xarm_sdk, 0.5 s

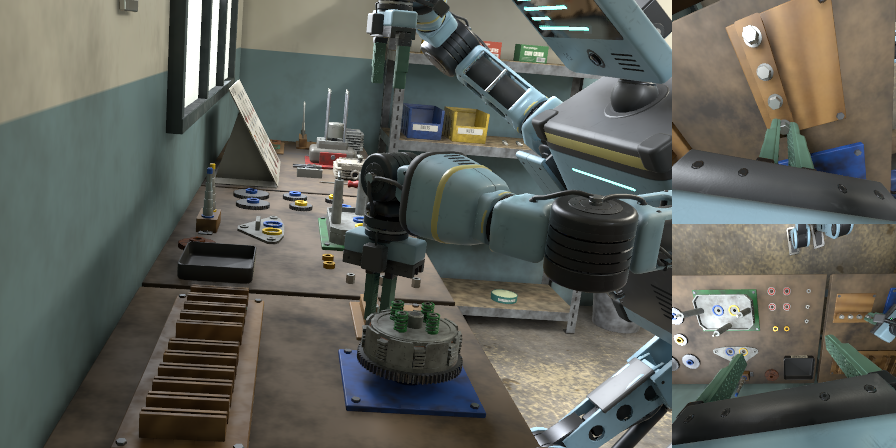R 458 -295 362, 0 0 -100, 0 100 0, 110. L 558 38 36, 1 -2 -100, -73 69 -2, 12. Base. Camera 946 1064 434, -28 -93 -24, -96 27 8
right.set_servo_cartesian([457.7, -295.2, 362.1, 180.0, 0.0, 180.0])
right.set_gripper_position(850)
left.set_servo_cartesian([557.7, 37.7, 36.2, -179.0, -0.5, -133.3])
left.set_gripper_position(92)
base.move(0.0, 0.0, 0.0)

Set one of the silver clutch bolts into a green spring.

right.set_servo_cartesian([457.9, -295.2, 362.0, 180.0, 0.0, 180.0])
left.set_servo_cartesian([558.0, 42.0, 65.7, -179.1, -0.5, -123.1])
left.set_gripper_position(1)
